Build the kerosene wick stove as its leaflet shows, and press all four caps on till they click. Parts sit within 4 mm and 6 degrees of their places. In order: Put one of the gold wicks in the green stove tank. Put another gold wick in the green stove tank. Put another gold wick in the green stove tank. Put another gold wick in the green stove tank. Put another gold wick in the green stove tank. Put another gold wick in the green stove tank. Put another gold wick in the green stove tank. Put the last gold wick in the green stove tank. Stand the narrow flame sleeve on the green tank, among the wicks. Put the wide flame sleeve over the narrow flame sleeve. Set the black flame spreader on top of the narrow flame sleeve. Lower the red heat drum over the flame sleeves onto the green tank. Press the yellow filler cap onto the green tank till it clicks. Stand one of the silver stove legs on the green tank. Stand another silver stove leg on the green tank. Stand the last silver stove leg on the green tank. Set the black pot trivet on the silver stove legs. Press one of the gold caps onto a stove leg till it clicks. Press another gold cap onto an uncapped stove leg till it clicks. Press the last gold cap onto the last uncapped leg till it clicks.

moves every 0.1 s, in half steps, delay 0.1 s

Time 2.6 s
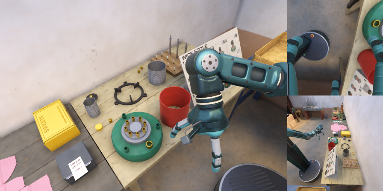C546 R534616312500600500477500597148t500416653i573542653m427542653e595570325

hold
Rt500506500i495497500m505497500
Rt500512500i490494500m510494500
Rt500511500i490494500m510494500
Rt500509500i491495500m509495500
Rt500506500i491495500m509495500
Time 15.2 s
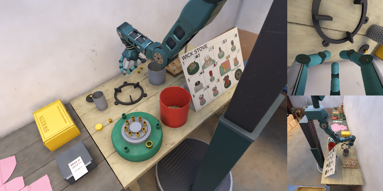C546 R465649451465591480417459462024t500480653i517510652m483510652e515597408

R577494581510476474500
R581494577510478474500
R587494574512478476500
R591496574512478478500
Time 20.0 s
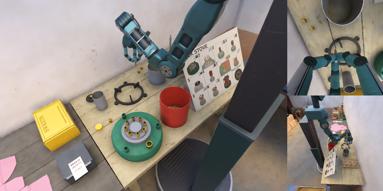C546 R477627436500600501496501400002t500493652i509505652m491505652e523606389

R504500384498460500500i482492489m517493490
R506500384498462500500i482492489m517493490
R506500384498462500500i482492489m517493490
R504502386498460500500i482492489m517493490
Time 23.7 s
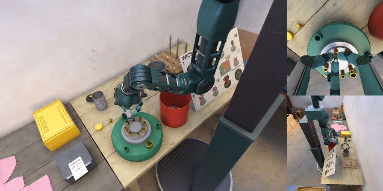C546 R476639359500600500586500449016t500485652i515509652m486508652e545611373

R506460514500504500500
R509466532500510500500
R519482560500522500500
R527502582500532498500t500499500
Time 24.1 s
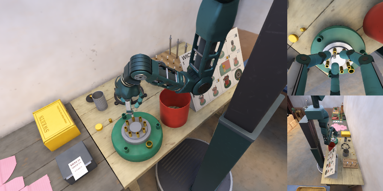C546 R477632364499600499583500444023t500480652i518510653m482510652e544611372

R528522589500536498500
R525536580502536500500
R517534562502530500500
R511524540502522500500
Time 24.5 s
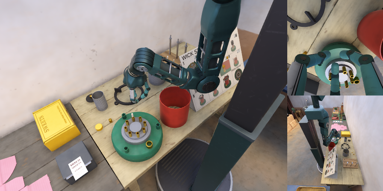C546 R483638383500600499564499423024t500480652i518510653m482510652e553611374

R506512520
hold
hold
hold
R500496500
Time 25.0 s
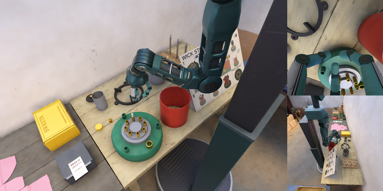C546 R484639385500600500560500420024t500480652i518510653m482510652e554611374

R500484500e500484500
R500474500e500472500
R498474500e502470500
R500486500
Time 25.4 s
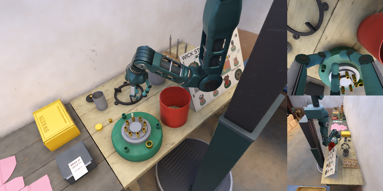C546 R484636385500600500561500420024t500480652i518510653m482510652e554606374

hold
hold
R500500500
hold
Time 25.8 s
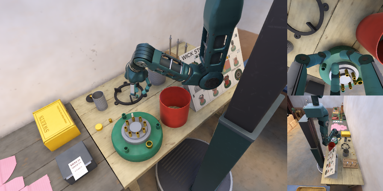C546 R484635385500600500561500420024t500480652i518510653m482510652e554606374

hold
B499500492
B498500478
B498500466
B498500468
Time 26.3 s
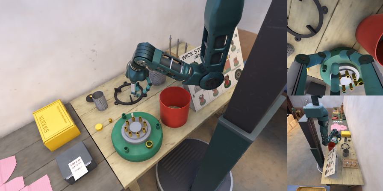C546 R485635388500600500557500418024t500480652i518510653m482510652e554606373

B499500482
hold
hold
R497502516500508500500 B500500500
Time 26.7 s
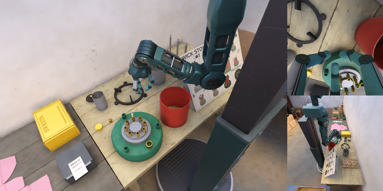C546 R487635391500600500553500415024t500480652i518510653m482510652e556606373

R495502538500518500500
R493504565500532500500
R492506585500542500500
R489506597500546500500
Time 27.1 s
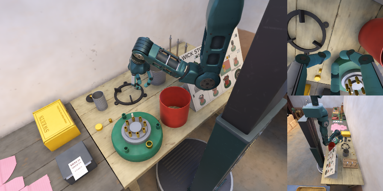C546 R486635402500600499538499407024t500480652i518510653m482510652e552606373

R487506601502548500500
R485504601502550500500
R483504601502552500500
R483504601502552500500
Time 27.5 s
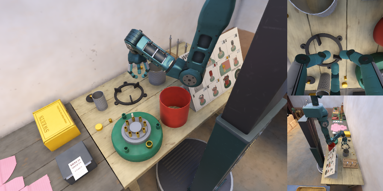C546 R483637426500600499497499400024t500480652i518510653m482510652e536605381

R483506601502550500500
R487506603502548500500
R496506605502548500500
R507508604502548500500
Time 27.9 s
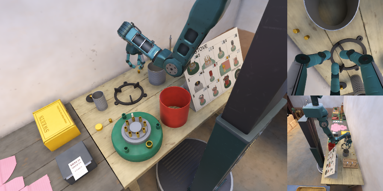C546 R480638449500600499461499408024t500480652i518510653m482510652e523599394

R520512605502546500500
R535516602502542500500
R551518599502540500500
R571520589500534500500
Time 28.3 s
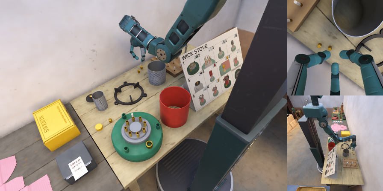C546 R487642471500600500433500426024t500480652i518510653m482510652e519592409

R584522582502528500500
R597524571502524500500
R607524562502520500500
R610524552502514500500
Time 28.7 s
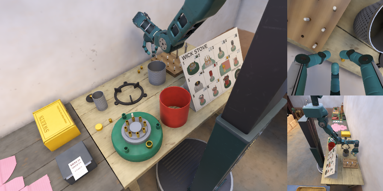C546 R505646486500600500421499439024t500480652i518510653m482510652e523590417

R607524542500512498500
R584518528500508498500
R557510516502504500500
R529506506
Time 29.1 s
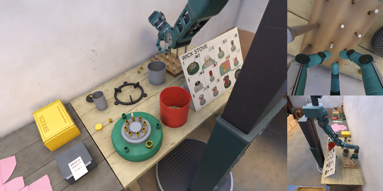C546 R525650494500600500417499445024t500480652i518510653m482510652e532589422

R508502501
hold
hold
R500514500500500498500t500505500i495497499m503498500
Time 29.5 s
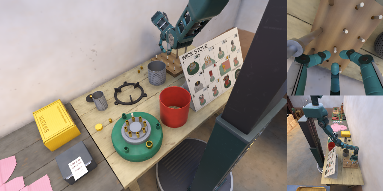C546 R528651494500600500417500445024t500480652i518510653m482510652e534590422

R502528500
R500532500t500505500i495497500
R500530500t500505500i496498500m503498500
R500526500t500505500i496498500m503498500
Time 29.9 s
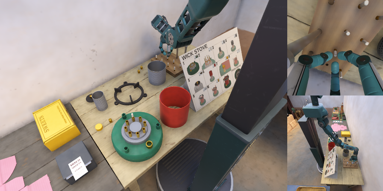C546 R528656494501600500417500445015t500485652i513507653m485509652e533589422

R500522500t500505500i495497500m503498501
R500514500t500505500m504498500
Rt500505500i495497500m504498500
Rt500501499i498499499m501499499
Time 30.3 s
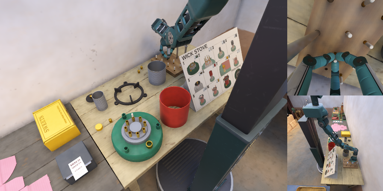C546 R528660494500600500417500445005t500491653i509505653m488507653e533588423

Rt500505497i492496495m507496496
Rt500509494i487492491m513492492
R500498500t500512493i484491489m517490490
R500480500
